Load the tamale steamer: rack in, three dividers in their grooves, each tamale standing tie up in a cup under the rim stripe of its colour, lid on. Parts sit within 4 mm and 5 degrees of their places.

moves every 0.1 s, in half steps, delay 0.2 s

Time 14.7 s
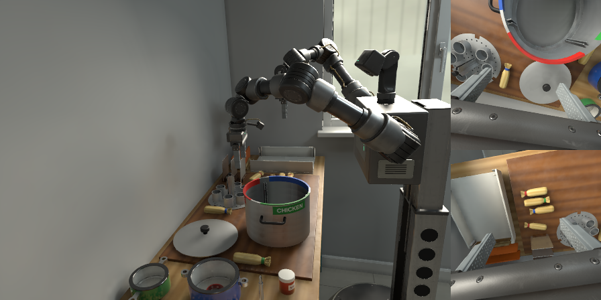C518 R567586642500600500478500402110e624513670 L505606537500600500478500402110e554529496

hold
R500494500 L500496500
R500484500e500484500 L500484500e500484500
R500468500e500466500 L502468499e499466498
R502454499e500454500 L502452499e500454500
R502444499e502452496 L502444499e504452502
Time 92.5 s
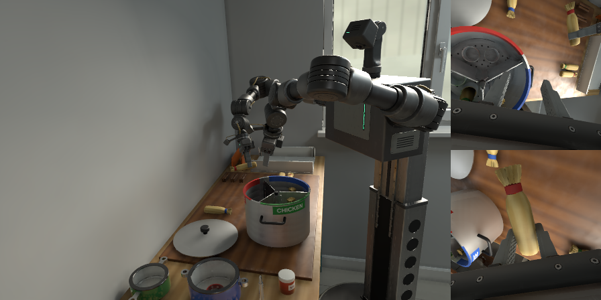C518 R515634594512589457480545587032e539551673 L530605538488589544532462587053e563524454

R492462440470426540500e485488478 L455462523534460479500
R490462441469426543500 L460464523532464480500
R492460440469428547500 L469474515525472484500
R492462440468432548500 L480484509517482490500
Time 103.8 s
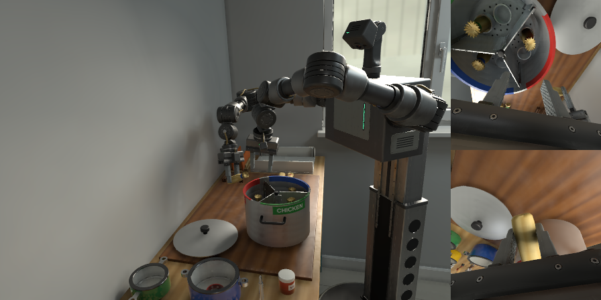C518 R498634559504592461581520555033e521562641 L524607523493597523408484536053e564520458

R599442472480522472500 L528420537527572547500e539486439
R594450472483520473500 L526428534526564545500e535490448
R572464478487516477500 L521444525518548536500e525498463
R548480484490510483500 L513464515511530524500
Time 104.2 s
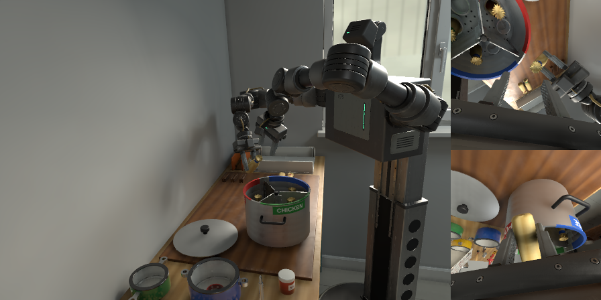C518 R521619553513582445594508534033e525563652 L531588532484584551456447573053e574515441

R523492492 L505484509506514510500
R505498497498502497500
L500500500500500500500
hold
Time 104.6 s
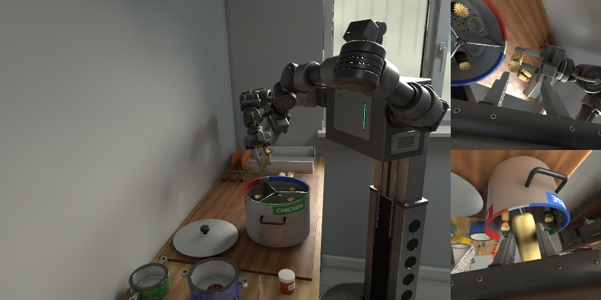C518 R529615550517578439596501527033e526565653 L534581535483578561479437575053e576516438

L502500499 B500500499
B500500492
B500500479
R500500504 B499500463
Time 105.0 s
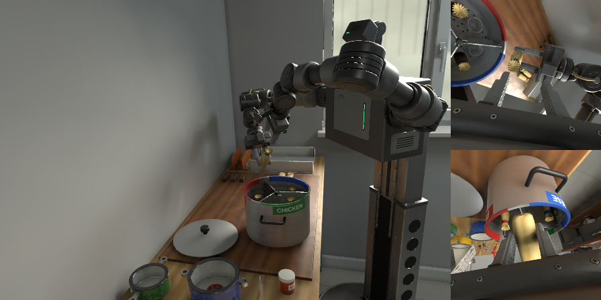C518 R529615550516578439596500527033e526565653 L534581535483578561479437575053e576516438

L498500505 B499500450
B499500440
L501498506 B498500432
B498500429
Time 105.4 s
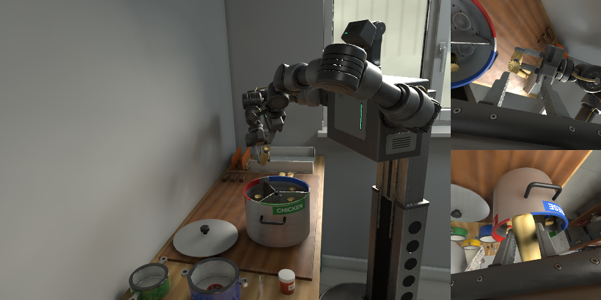C518 R530615564509578438599500515033e543565670 L532581549490578562488437577053e560516450

R503498501 B499500428
B499500431
R500500500 B498500437
L502500499 B499500447
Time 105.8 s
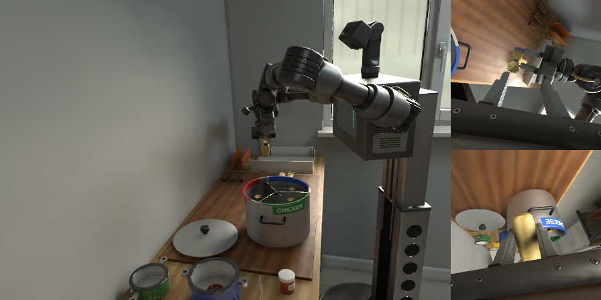C518 R536615589495578437600500493033e571565690 L535581574504578563505437578053e540516471

L502500496 B499500458
R500498496 B499500472
L499500494 B500500488
R498500492
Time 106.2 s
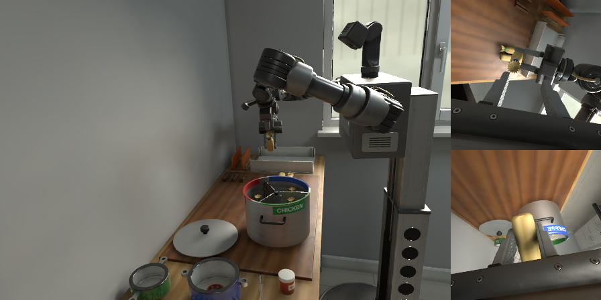C518 R543615605487578438598500479033e587565697 L539581589513578561516437576053e532516483

R497500495 L497500495
hold
hold
hold
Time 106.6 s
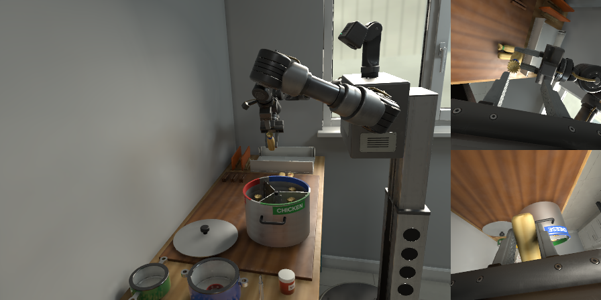C518 R544615606485578439597500477033e590565698 L540581591514578561518437576053e530516486

L501508502
L499520498
L499534498
L499542498
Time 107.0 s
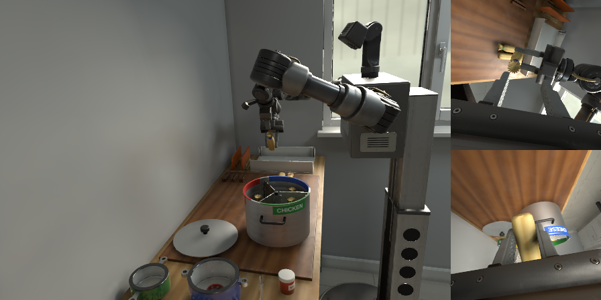C518 R544615606485578439597500477033e590565698 L540582591514578561518437576053e530516486

L500538500
L501526502
L503514501
L502504499
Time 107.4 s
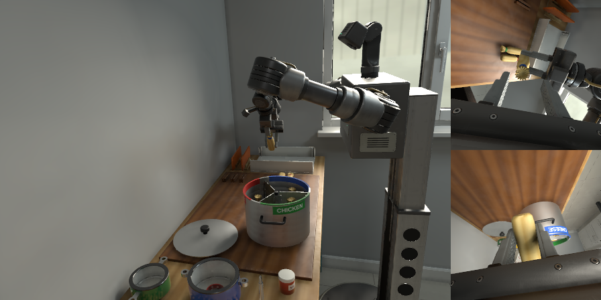C518 R543615606485578439597500477033e590565698 L540590591514578561518437576053e528521486

hold
hold
L501502502
L503508505
L506522515
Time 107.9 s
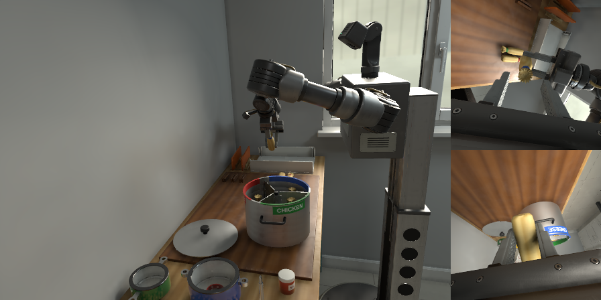C518 R544615606485578439597500477033e590565698 L540591591514578561518437576053e527523487

L507534524501500502500
L507542533
L507546537e492524546
L509546536
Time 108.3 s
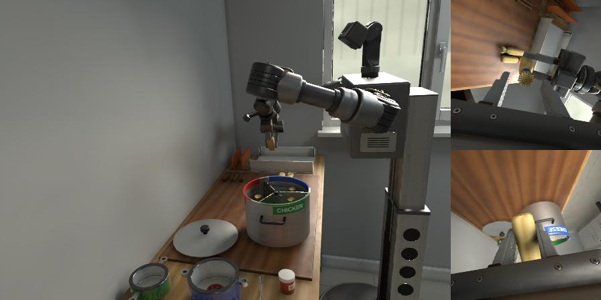C518 R544615606485578439597500477033e590565698 L541596594514578561518437576053e526525490

L509540532
L505526520
L502514512
L502506503
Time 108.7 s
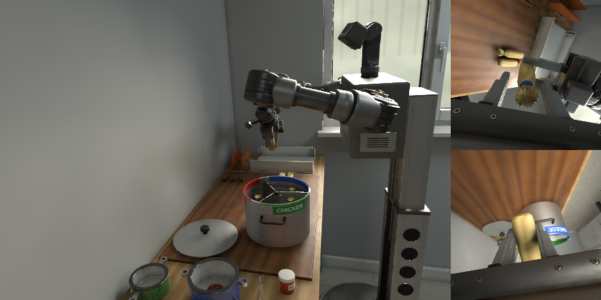C518 R544615606485578439597500477033e590565698 L542605601514578561518437576053e524531499

hold
hold
L500498500500500500471
hold
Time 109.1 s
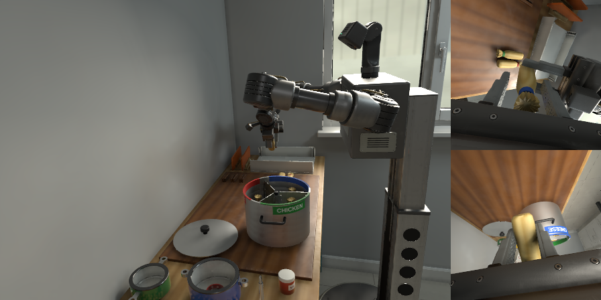C518 R544615606485578439597500477033e590565698 L543607603513578562518437576053e524533501

hold
hold
hold
hold
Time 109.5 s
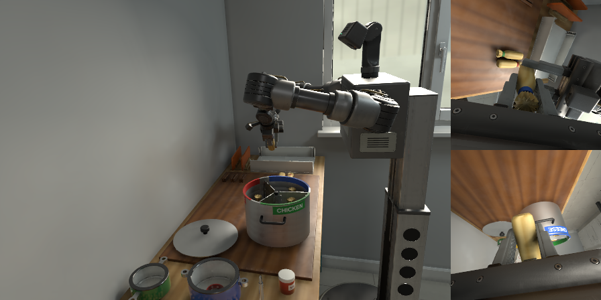C518 R544615606485578439597500477033e590565698 L543607603514578562518437576028e524532501

hold
hold
R500500500500500500521
hold
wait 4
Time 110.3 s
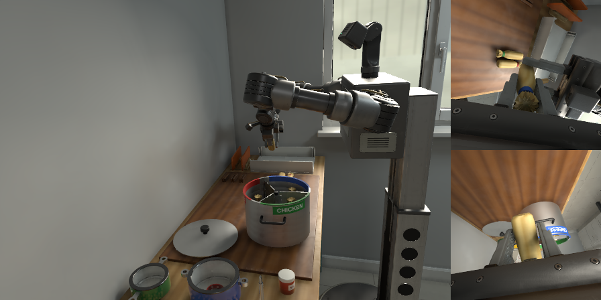C518 R543615606485578439597500477047e590565698 L543607603513578562518437576028e524533501

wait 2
R503490505 L503500485492500502500
R506480515 L505500468484502504500
R514474529506500499500 L507500439471504510500
R522478543514502497488 L510500412459506514500
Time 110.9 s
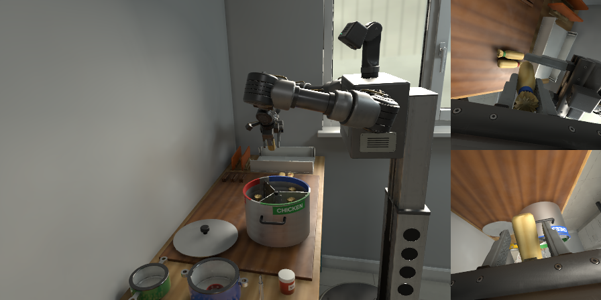C518 R544614607485578439597500477054e591564699 L543607601513580558519440578027e525529502

R535506547526504492500 L507500395455506514500e532422505
R545542543534506490500 L504500385456506511500e534428499
R544574533534506490500 L500498385461506508500e529444490
R542594525527504491500 L497498385465506508500e523456480
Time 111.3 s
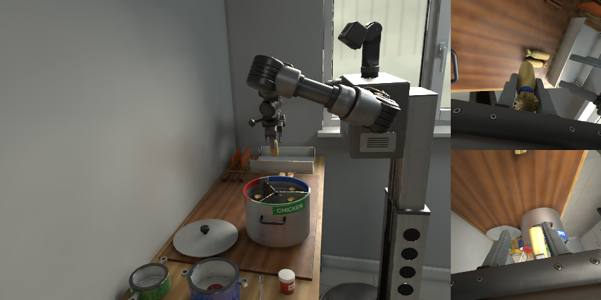C518 R550613616487586450597500475043e593558700 L544607582507594534527466590027e531515502

R541602520523504492500e484520488 L492500385470506508500e519464469
R541602520520504495500e487524489 L492502388475504505500e516474459
R540600519519502496500 L493502389480502505500
R541598516516502496500 L492504397484502504500
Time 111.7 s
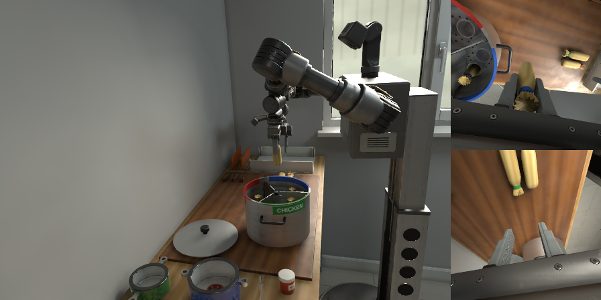C518 R558633621491594468596499472042e590563698 L543607558502599511532489594027e535507495

R533592514514502497500 L491508415489502501500
R526582510511502499500 L492516438493502499500
R515560506506502499500 L496516468
R506534503 L499514489
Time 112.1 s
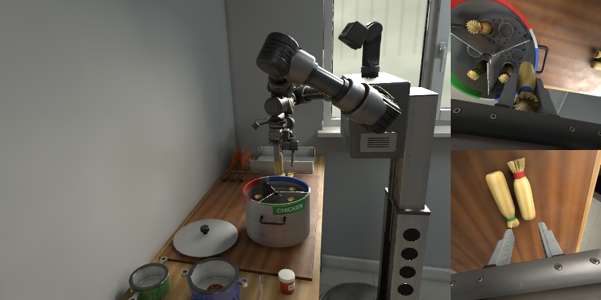C518 R566651624493597477596500470042e589572696 L542608540500600502533498594027e536506486

R503514501 L500506500498500501500
hold
hold
L502500499
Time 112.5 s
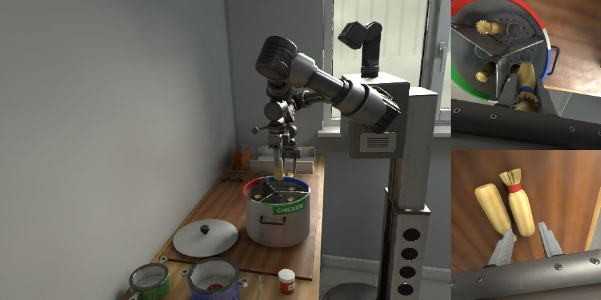C518 R568660625494598480595500470042e589579695 L541611536500600500534500594027e535509483

hold
R500500500 L500500500
R500502500
R499506498
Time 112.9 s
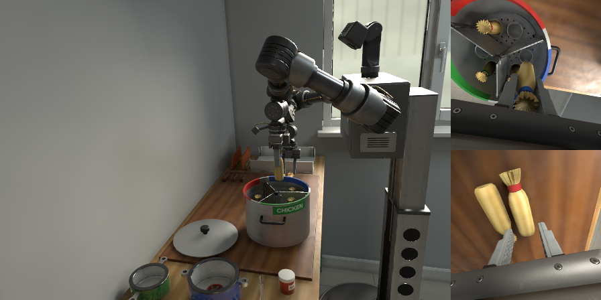C518 R568660625493598480595500470042e589579695 L541611536500600500534500594027e535508484

R500518496 L502504499
R498532492 L502510499501500502500
R497540490 L502528499e491512512
R497544490 L500550500
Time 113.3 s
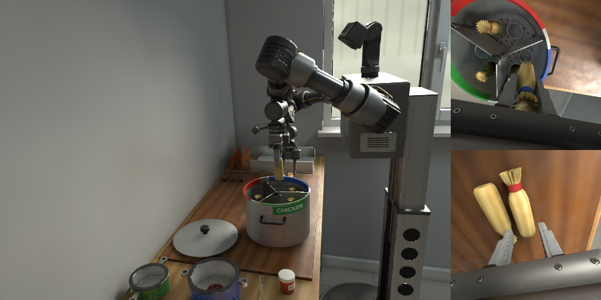C518 R567662625493598480595500470042e589580695 L541611536500600500534500594027e535509484

R499538494 L500570500
R498526497 L500578500
R498512497e495502496 L499578498
L502574499
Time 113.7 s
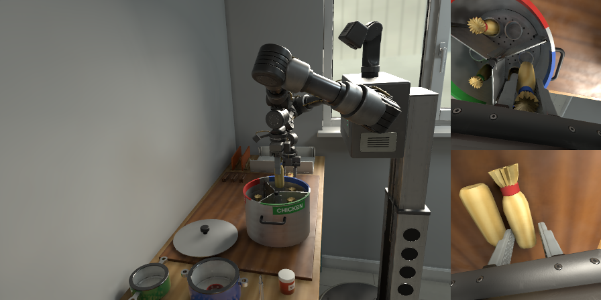C518 R567670623494598480595500470042e589586692 L542621536499600500534500594027e530515487

L502568499
L502560499
R500500500 L500552500e484560504
L500544500e488556502
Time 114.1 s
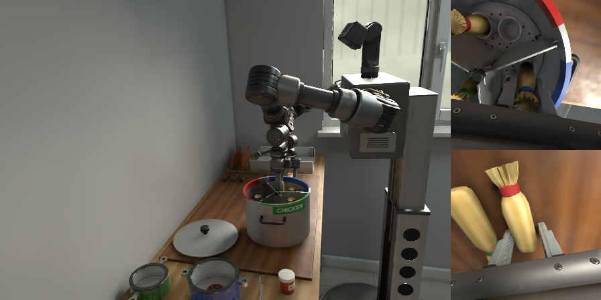C518 R567672622493598480595500470042e588587692 L541639536499600500534500594027e524532492

L500532500e492540502
R500500500 L501520497e497524502
L502510499
hold
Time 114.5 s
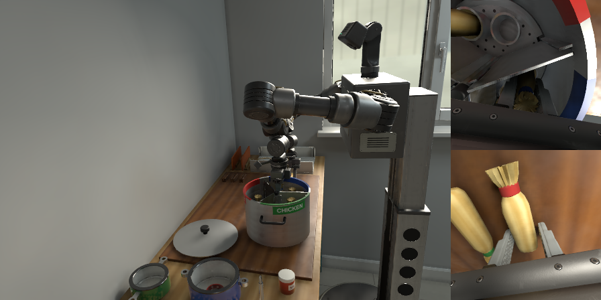C518 R567672622493598480595500470042e589587692 L541647536499600500534500594027e522540492

hold
hold
R500500500500500500487 L500500500500500500514
hold
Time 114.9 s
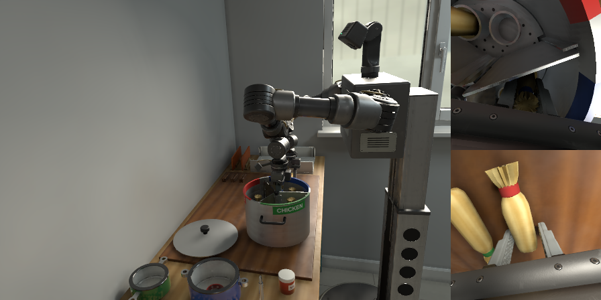C518 R567672622493598480595500470042e589587692 L542648536499600500534500594027e522541492

hold
hold
L500500500
hold
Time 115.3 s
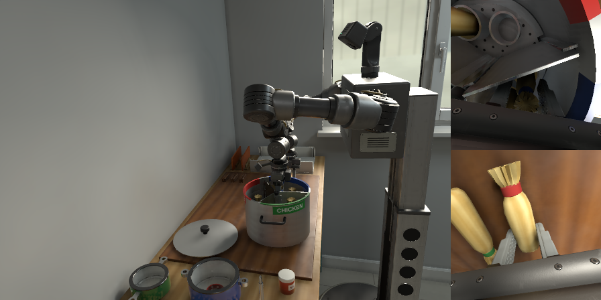C518 R567672622493598480595500470033e589587692 L542648536499600500534500594041e522541492

hold
hold
hold
R500498500
R500492500 L500494500
